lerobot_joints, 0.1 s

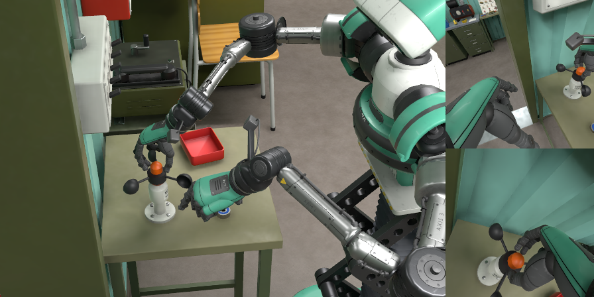R joints 86 31 -87 91 46 -85 87, 587 -108 158, 0 1 -100, 91 -41 0, 37, tips 15 20 124, 23 73 125, 6 73 125, -10 40 66, -22 39 60. L joints 58 64 -45 123 66 -68 61, 483 150 256, -1 -41 -91, -100 0 1, 72, tips 15 12 123, 15 -106 124, 6 -44 74, -10 -40 67, -21 -39 60. Torso joints 286. Base. Camera 588 1137 1176, -10 -78 -62, -99 14 0
{"right_j1.pos": 85.8, "right_j2.pos": 31.3, "right_j3.pos": -87.3, "right_j4.pos": 91.1, "right_j5.pos": 45.7, "right_j6.pos": -84.9, "right_j7.pos": 86.5, "right_grip.pos": 39, "right_thumb_x.pos": 15.2, "right_thumb_y.pos": 20.5, "right_thumb_z.pos": 124.4, "right_index_x.pos": 23.4, "right_index_y.pos": 72.6, "right_index_z.pos": 125.2, "right_middle_x.pos": 6.5, "right_middle_y.pos": 72.7, "right_middle_z.pos": 125.0, "right_ring_x.pos": -9.6, "right_ring_y.pos": 40.4, "right_ring_z.pos": 65.7, "right_little_x.pos": -21.6, "right_little_y.pos": 39.4, "right_little_z.pos": 59.6, "left_j1.pos": 57.9, "left_j2.pos": 64.0, "left_j3.pos": -45.3, "left_j4.pos": 123.1, "left_j5.pos": 66.3, "left_j6.pos": -67.6, "left_j7.pos": 61.2, "left_grip.pos": 75, "left_thumb_x.pos": 15.1, "left_thumb_y.pos": 12.3, "left_thumb_z.pos": 123.0, "left_index_x.pos": 15.4, "left_index_y.pos": -105.6, "left_index_z.pos": 123.7, "left_middle_x.pos": 6.3, "left_middle_y.pos": -43.8, "left_middle_z.pos": 74.4, "left_ring_x.pos": -9.9, "left_ring_y.pos": -39.8, "left_ring_z.pos": 66.7, "left_little_x.pos": -21.0, "left_little_y.pos": -38.9, "left_little_z.pos": 59.6, "t1.pos": 286.4, "forward.pos": 0.0, "left.pos": 0.0, "turn_left.pos": 0.0}

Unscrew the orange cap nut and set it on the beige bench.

{"right_j1.pos": 85.8, "right_j2.pos": 19.8, "right_j3.pos": -86.1, "right_j4.pos": 77.7, "right_j5.pos": 46.9, "right_j6.pos": -102.9, "right_j7.pos": 108.8, "right_grip.pos": 29, "right_thumb_x.pos": 15.2, "right_thumb_y.pos": 25.5, "right_thumb_z.pos": 124.4, "right_index_x.pos": 23.4, "right_index_y.pos": 68.6, "right_index_z.pos": 125.2, "right_middle_x.pos": 6.5, "right_middle_y.pos": 67.7, "right_middle_z.pos": 125.0, "right_ring_x.pos": -9.6, "right_ring_y.pos": 40.4, "right_ring_z.pos": 65.7, "right_little_x.pos": -21.5, "right_little_y.pos": 39.5, "right_little_z.pos": 59.6, "left_j1.pos": 58.1, "left_j2.pos": 64.0, "left_j3.pos": -45.2, "left_j4.pos": 123.2, "left_j5.pos": 66.5, "left_j6.pos": -67.8, "left_j7.pos": 61.2, "left_grip.pos": 75, "left_thumb_x.pos": 15.0, "left_thumb_y.pos": 11.9, "left_thumb_z.pos": 123.1, "left_index_x.pos": 15.4, "left_index_y.pos": -105.7, "left_index_z.pos": 124.0, "left_middle_x.pos": 6.2, "left_middle_y.pos": -43.7, "left_middle_z.pos": 74.3, "left_ring_x.pos": -10.1, "left_ring_y.pos": -39.8, "left_ring_z.pos": 66.3, "left_little_x.pos": -20.7, "left_little_y.pos": -38.9, "left_little_z.pos": 59.6, "t1.pos": 285.0, "forward.pos": 0.1, "left.pos": 0.0, "turn_left.pos": 0.0}
